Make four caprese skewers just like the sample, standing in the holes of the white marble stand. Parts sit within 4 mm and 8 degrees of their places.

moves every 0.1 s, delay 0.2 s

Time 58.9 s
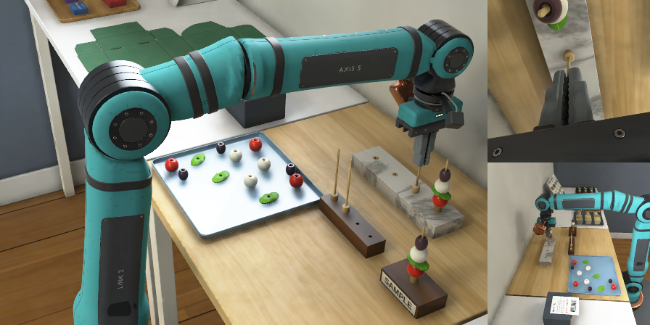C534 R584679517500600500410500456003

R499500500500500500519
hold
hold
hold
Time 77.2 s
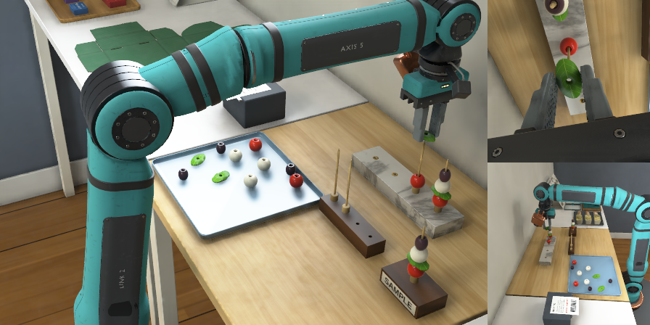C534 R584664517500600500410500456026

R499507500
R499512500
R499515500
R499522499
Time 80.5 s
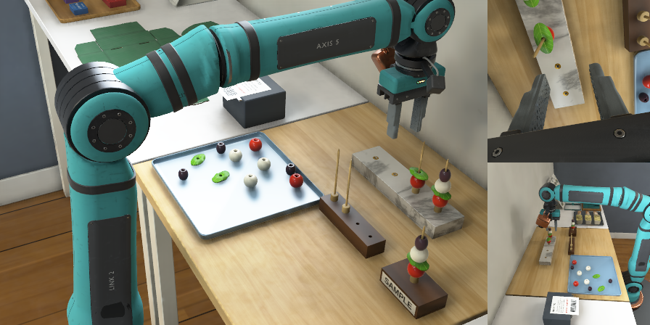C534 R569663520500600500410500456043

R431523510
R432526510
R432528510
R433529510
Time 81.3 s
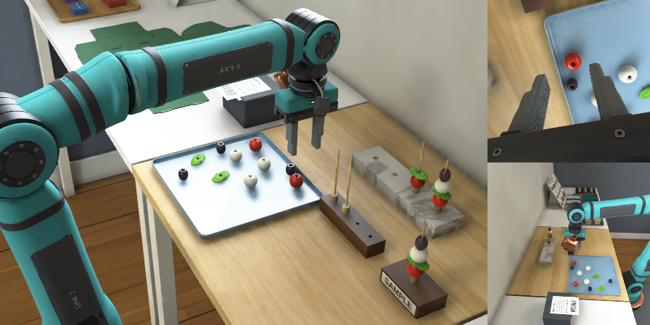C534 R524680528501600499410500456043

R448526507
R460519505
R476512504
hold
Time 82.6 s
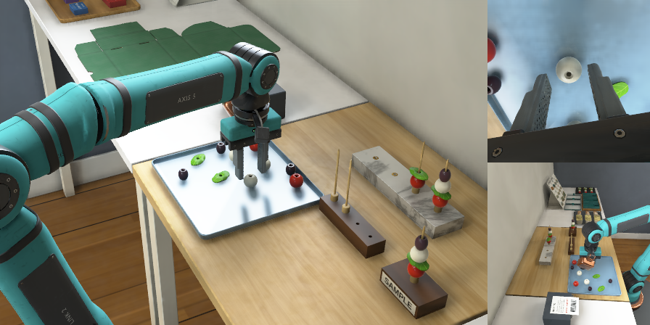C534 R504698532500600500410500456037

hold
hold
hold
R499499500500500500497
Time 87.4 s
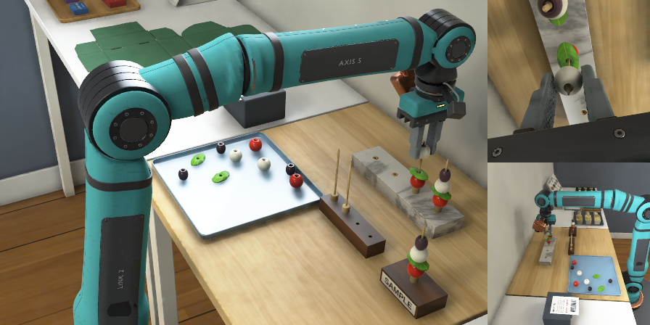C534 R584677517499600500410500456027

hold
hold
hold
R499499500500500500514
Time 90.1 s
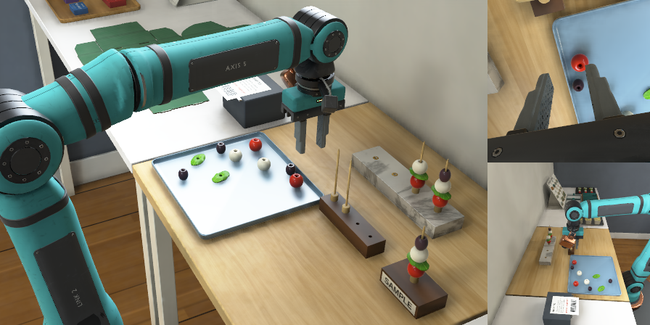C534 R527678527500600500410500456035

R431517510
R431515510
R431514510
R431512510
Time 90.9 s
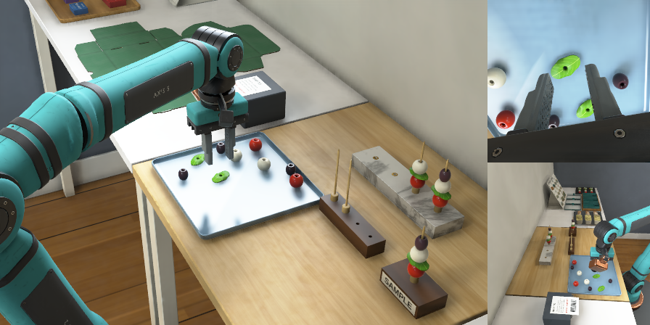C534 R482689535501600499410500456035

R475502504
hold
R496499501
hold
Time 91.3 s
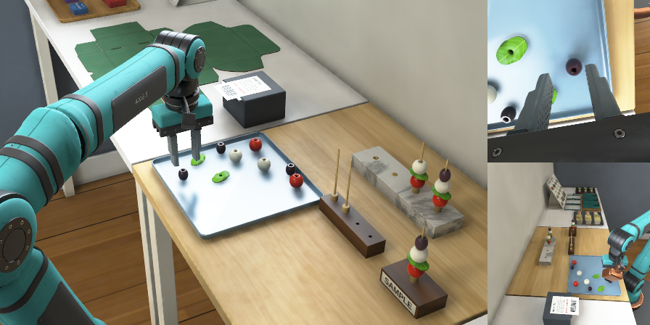C534 R469691537501600500410500456035

hold
R499510501
R499521501500500500497
R499529501
R499528500
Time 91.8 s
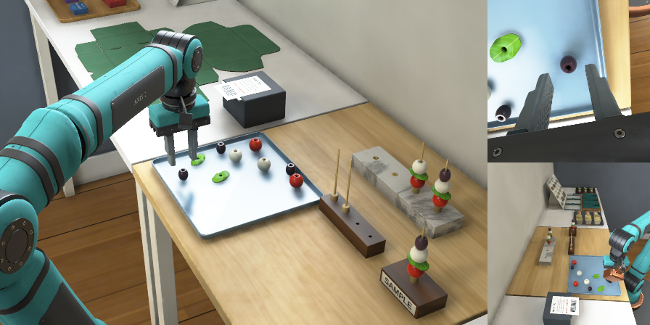C534 R469692538500600500410500456035

R499518500500500500497
R499509500
R499502500500500500497
hold
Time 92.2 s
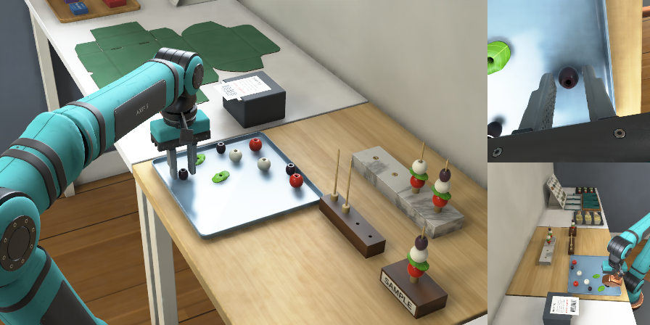C534 R469701538500600500410500456029

R499499499500500500497
hold
R499499500500500500497
hold
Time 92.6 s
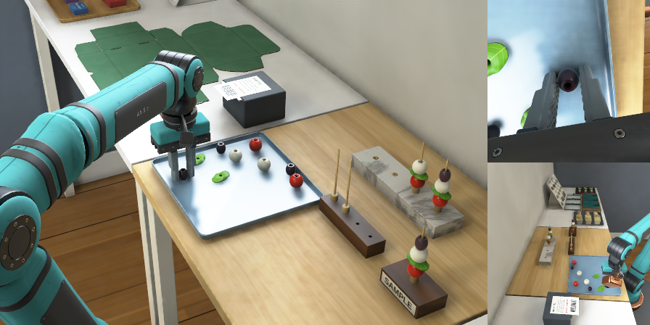C534 R469701538500600500410500456023

R500500500500500500497
hold
hold
hold
R500486499
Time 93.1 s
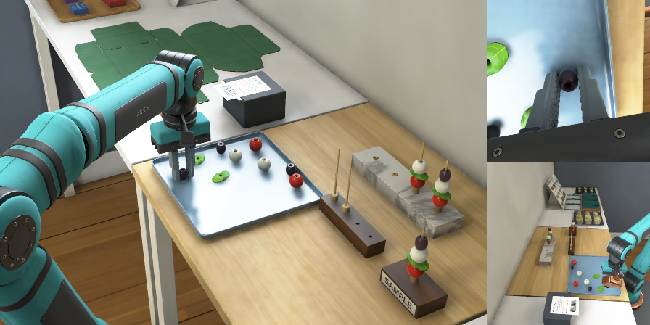C534 R469701538500600500410499456020

R504473499
R518463497
R535462495
R550465492
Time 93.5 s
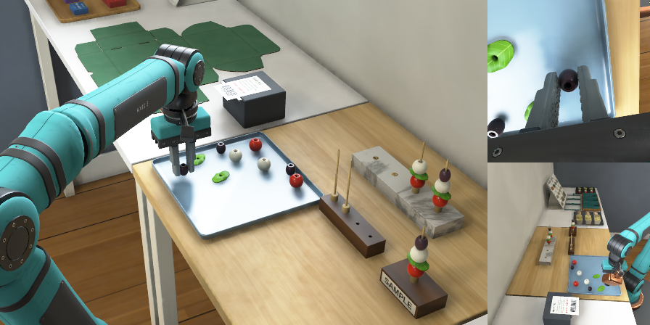C534 R471695537500600500410500456020

R559468491
R564471489
R566473489
R567475489
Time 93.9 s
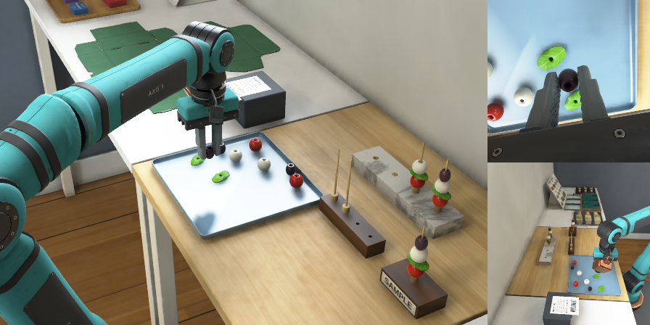C534 R488684534499600500410499456020

R567477489
R568478489
R568480488
R569480488
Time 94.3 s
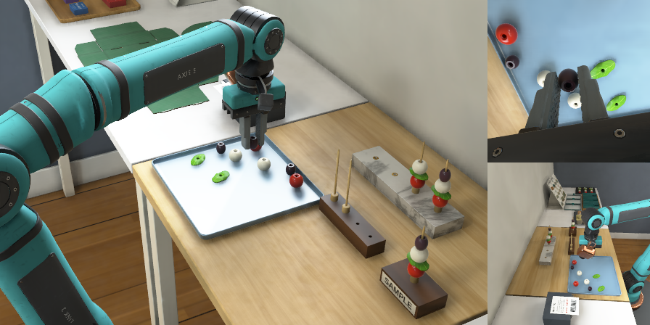C534 R510676531499600500410499456020

R569482488
R569483488
R569484488
R569485488
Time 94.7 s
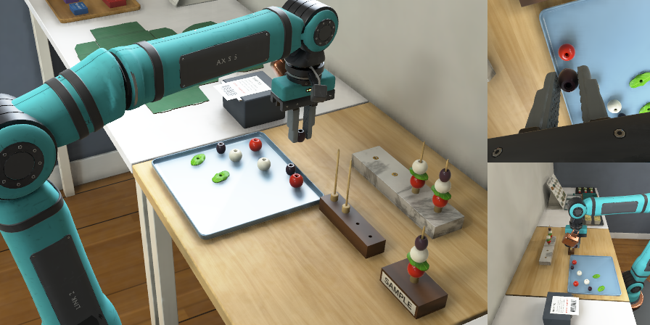C534 R533670526499600500410499456020

R570486489
R570488489
R570489489
R569491489
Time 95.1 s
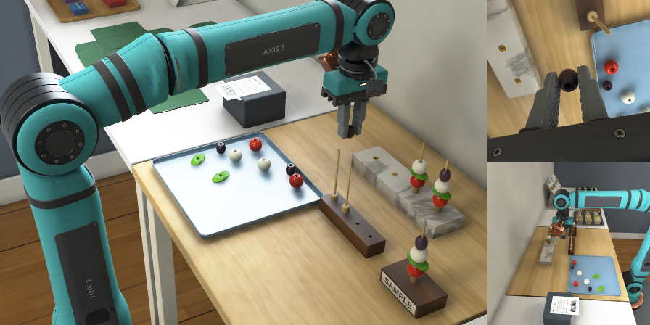C534 R556666522499600500410499456020

R565493489
R555496490
R541497492
R524498495
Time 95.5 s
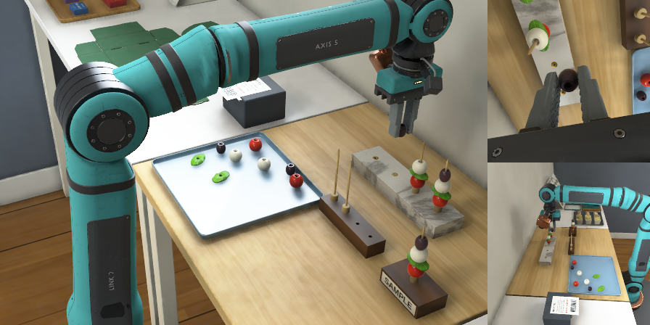C534 R578663518499600500410499456020

hold
hold
hold
R499503500
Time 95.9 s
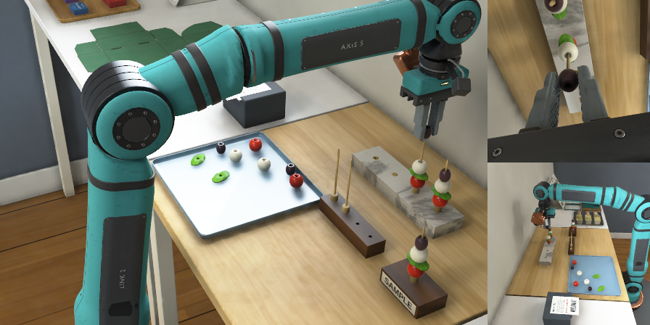C534 R584663517499600500410499456020

R499507500500500499500
R499511500
R499514500
R499520500
R499526500
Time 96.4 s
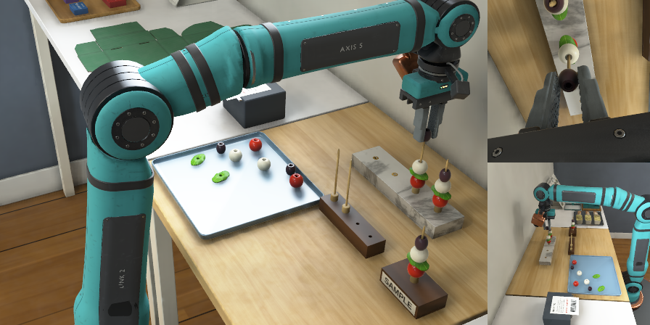C534 R584666517500600500410500456020

R499527500
R499523499
R499515499
hold
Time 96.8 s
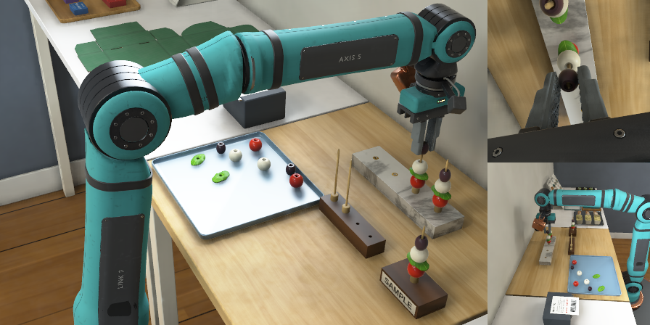C534 R584674517500600500410500456020

R499501500
hold
hold
R499499500500500500513
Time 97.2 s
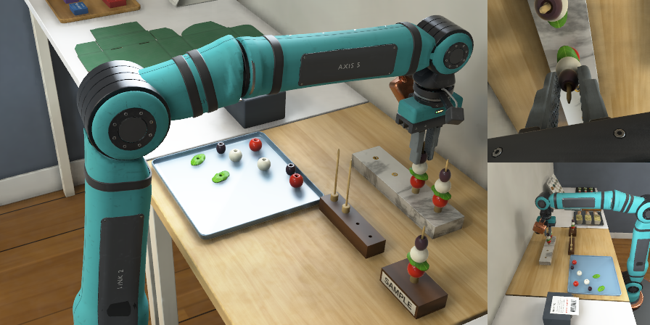C534 R584677517500600500410500456020

hold
hold
hold
hold
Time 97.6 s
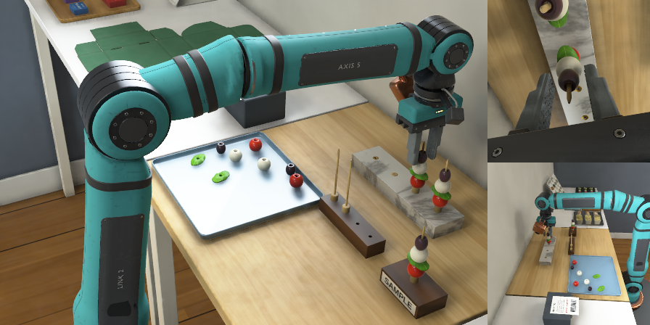C534 R584677517500600500410500456033

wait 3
R499499499
hold
hold
R499484499
R497469498500500500497
R491456496
R482455492500500500497
R468465486
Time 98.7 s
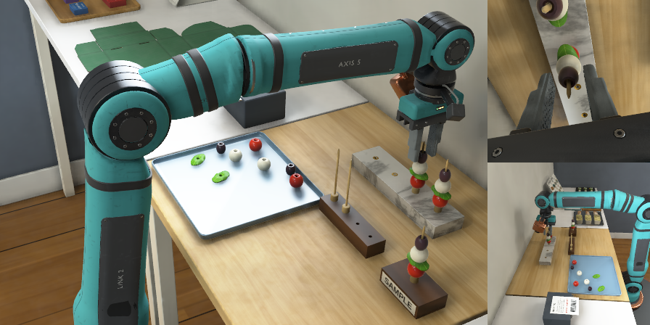C534 R584672517500600500410500456030

R456478481500500500497
R447493476
R443501475
R443505474
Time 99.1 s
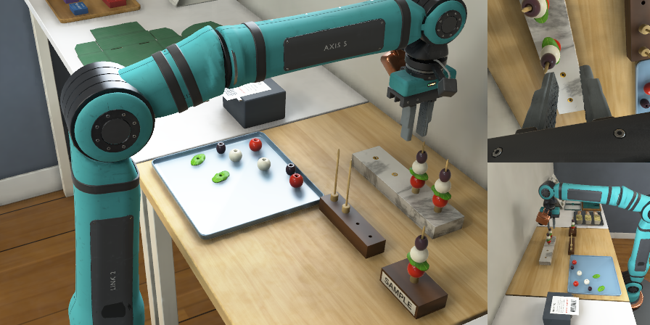C534 R574661512500600500410500456024

R445505476
R454504480
R465502485
R479501491
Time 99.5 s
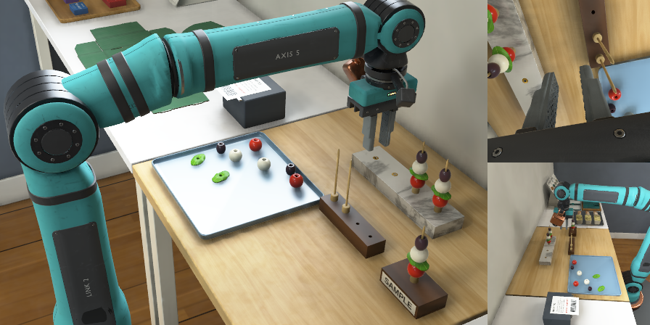C534 R555663505500600500410500456024

hold
hold
hold
hold
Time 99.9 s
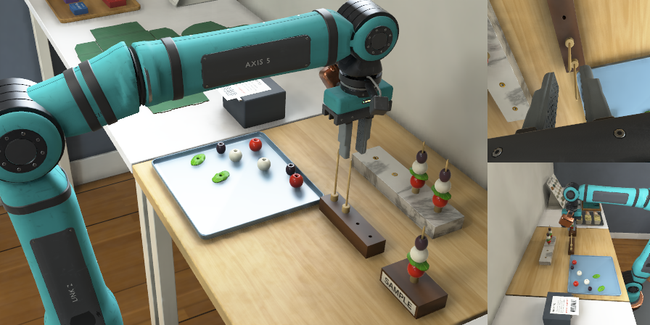C534 R548663502500600500410500456024

R499509499
R499521499
R499532499
R499536499
R499532499
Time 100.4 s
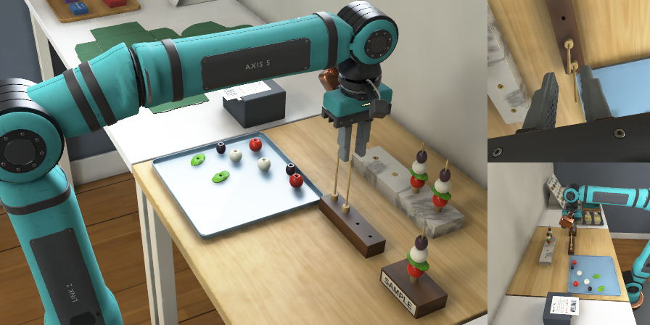C534 R548667502500600500410500456024

R499526499
R499515500
R499507500
hold
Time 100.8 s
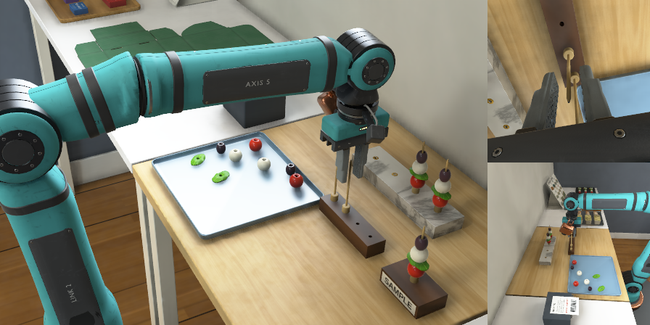C534 R548678502500600500410500456024

hold
R499498499501500500476
hold
hold
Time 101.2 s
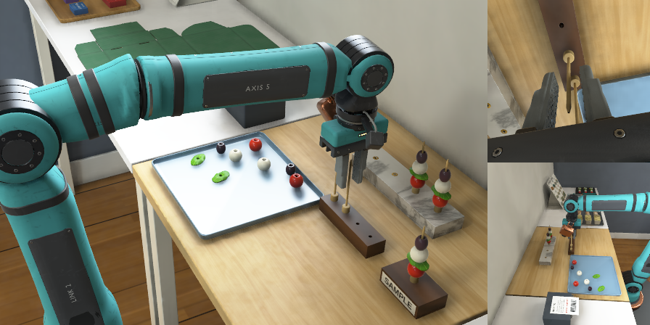C534 R548679502500600500410500456024

R499499500
hold
hold
R499487500
R500476501
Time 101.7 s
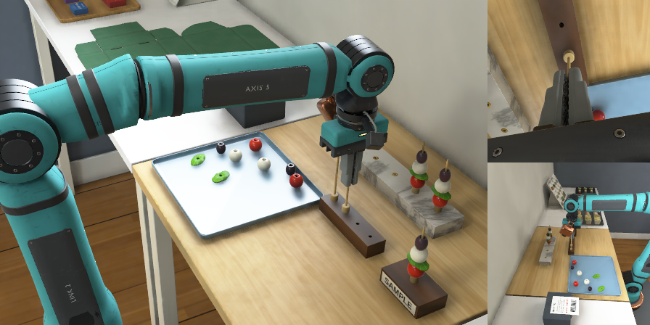C534 R548679502500600500410500456003

R506471507
R514475516
R526484528
R536491539
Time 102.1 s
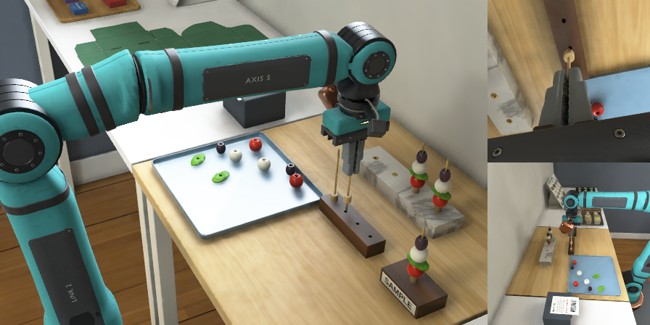C534 R550671503500600501410500456003

R541497545
R543500548
R542501547
R539501544
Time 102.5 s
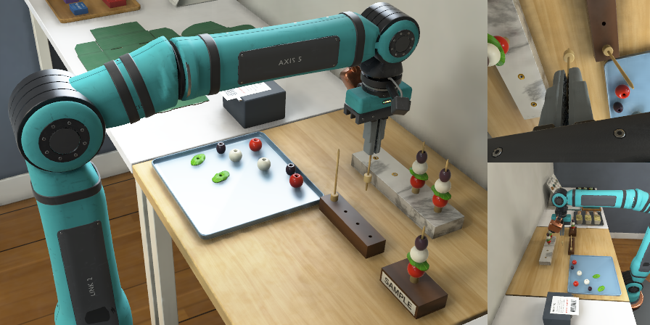C534 R563670517500600500410500456003

R533500536500499499500
R524500527
R514499516
hold
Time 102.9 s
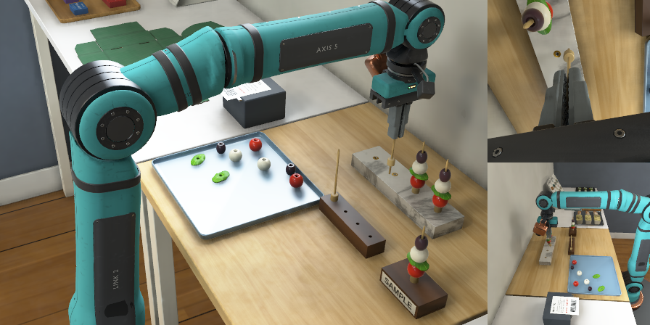C534 R575670530500600500411500455003

hold
hold
hold
R499502499
R500506499
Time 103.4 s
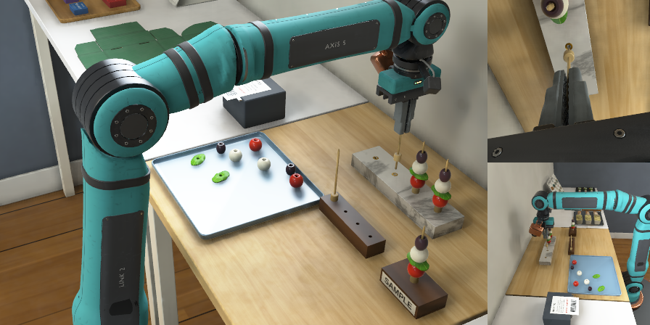C534 R577670532500600500411500455003

R500508499
R500509499
R499510500
R498511500
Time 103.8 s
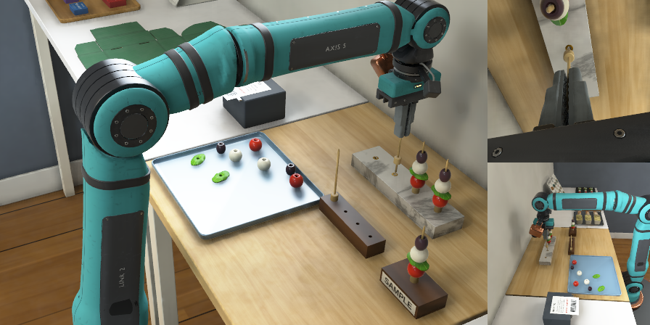C534 R577673532500600500411500455003

R498515500
R499520500
R500515499
R499506499
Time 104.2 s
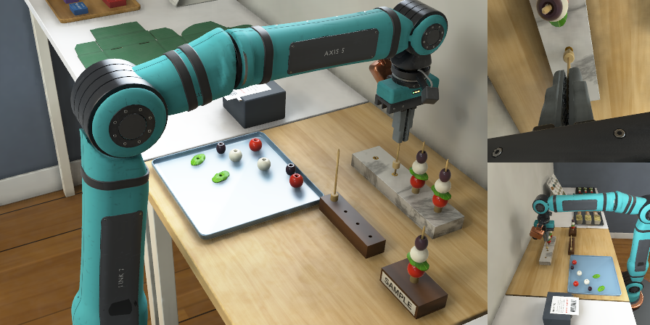C534 R577678532500600500411500455003

hold
hold
hold
R499498499500500500519
hold
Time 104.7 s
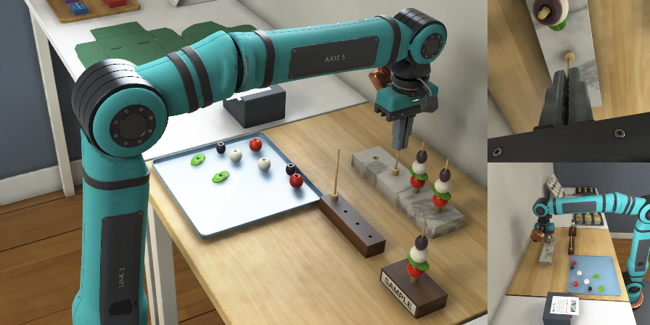C534 R577679532500600500411500455003

hold
hold
hold
hold
R499483500500499500500
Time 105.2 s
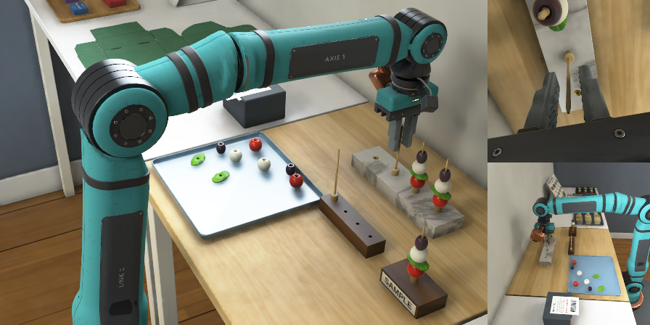C534 R577679531500600500411500455022

R499467500499497500500
R498454501499494499500
R494455502498492499500
R486473505497490498500
R475493510497488498521
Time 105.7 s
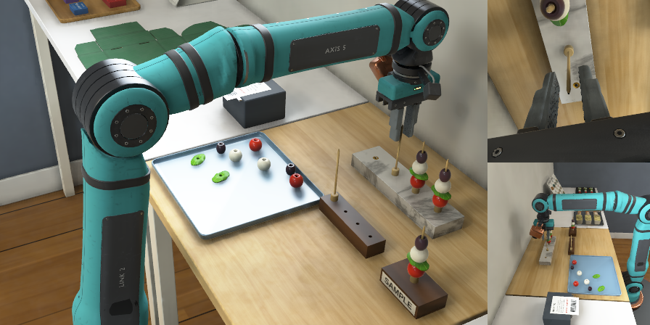C534 R577669532501600499412500452022

R462515516496483497500
R452528520496479496500
R445534523495475495500
R442534525495473495500
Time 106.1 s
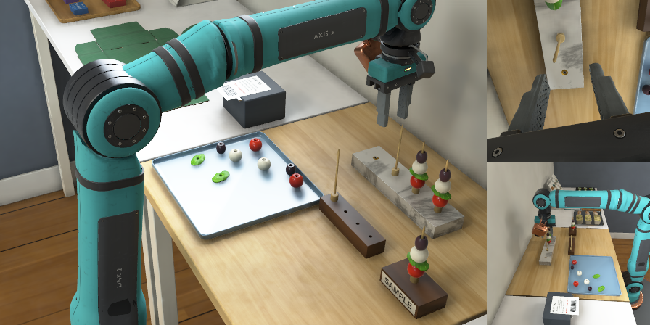C534 R569668536504600496421500439043

R440531525495472494500
R439528526496471494500
R437524526497471493500
R436521527497472493500
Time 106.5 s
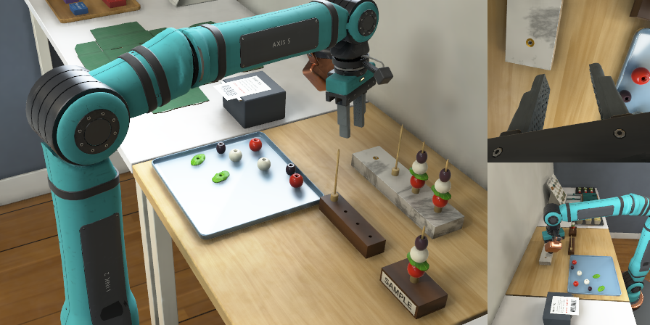C534 R550679544512599491443500418043

R436519527498474493500
R435517527499475494500
R436514527500478495500
R439512526500481496500
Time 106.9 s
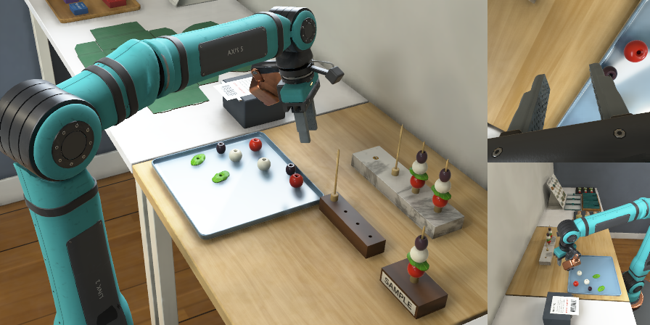C534 R529687554523597493472500404043

R448508522500488497500
R460505517500493499500
R476502510
R489500504501499501500
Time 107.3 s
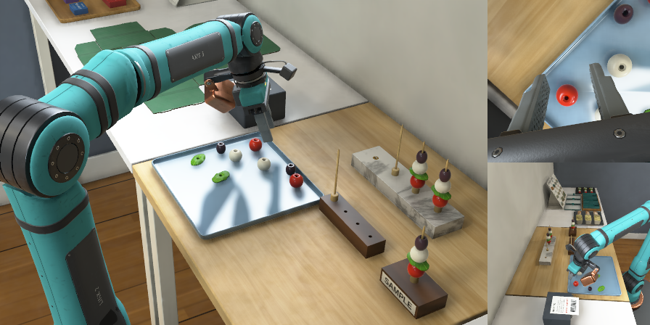C534 R510691563530596497492499400043

hold
hold
hold
hold
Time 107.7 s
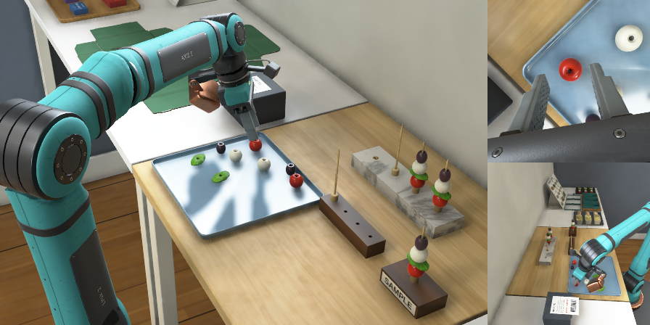C534 R506691565529596498494500400043

R499510499
R499521499500500500497
R499528499
R499526499500500500497
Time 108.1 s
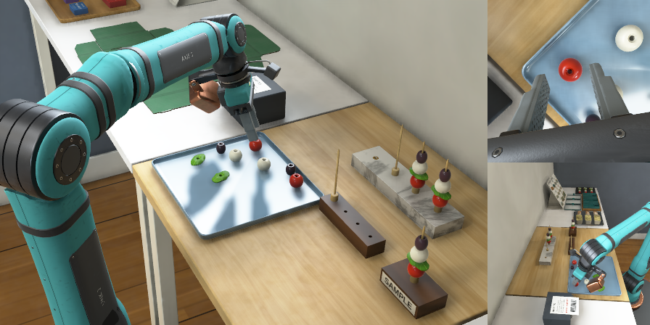C534 R506694565529596498494500400040

R499517499
R499508499500500500497
hold
hold
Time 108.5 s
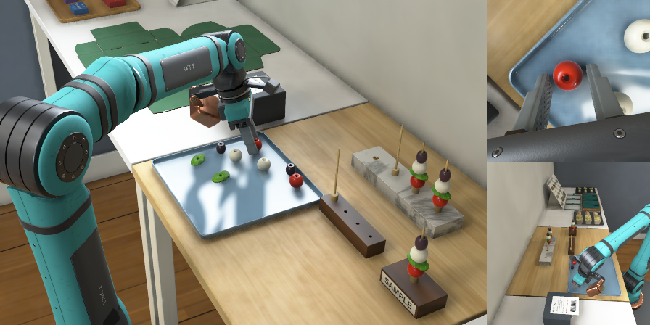C534 R506701565529596498494500400034

R499499499500500500497
hold
R499499499500500500497
hold
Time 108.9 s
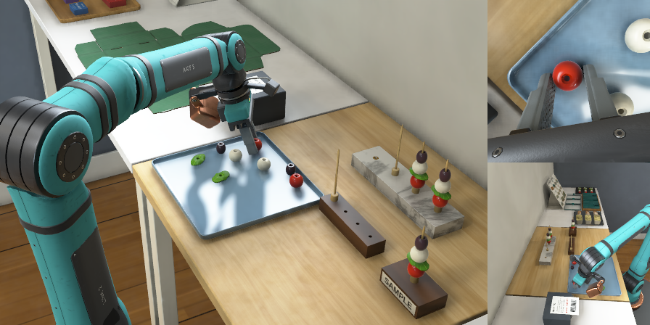C534 R506701565529596498494500400031

R500499499500500500497
hold
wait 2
R500485499501502499500
R503472498501504499500
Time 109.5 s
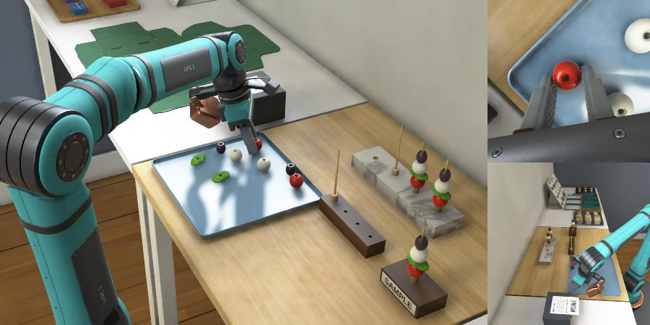C534 R506701565529596498494500400027

R514459493500509500500
R528455488500513500500
R541456483500519500500
R548459481500523500500
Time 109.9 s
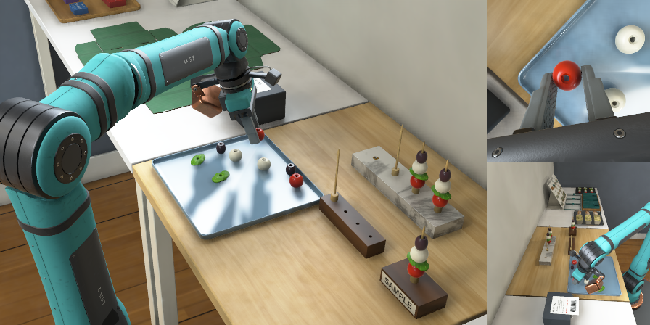C534 R510691563529596496486500401027

R552463479500526500500
R555466478499528500500
R557468477499530499500
R558470476499531499500
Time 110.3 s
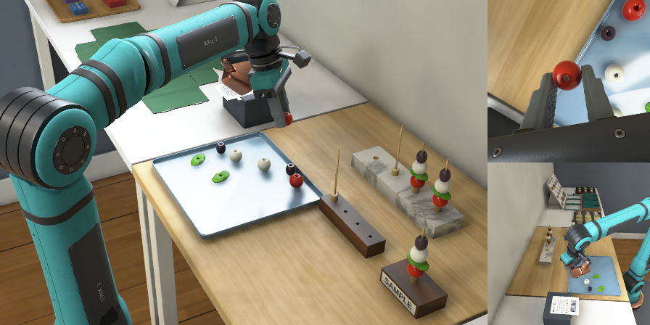C534 R526678556526596489459500409027

R559472476500530499500
R559475476500529499500
R560477476499528499500
R560480475499526499500
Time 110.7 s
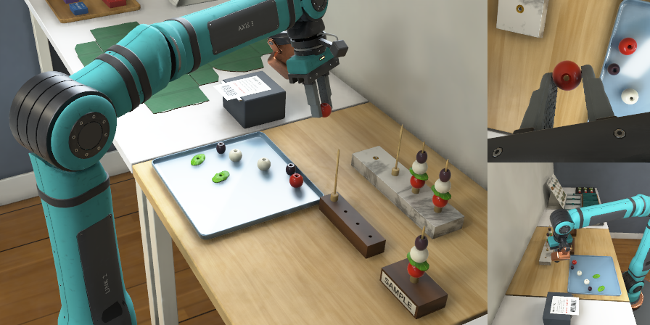C534 R545669548520596481431500428027

R560483476499523499500
R557487476500519499500
R548491480500513499500
R536495484499508499500
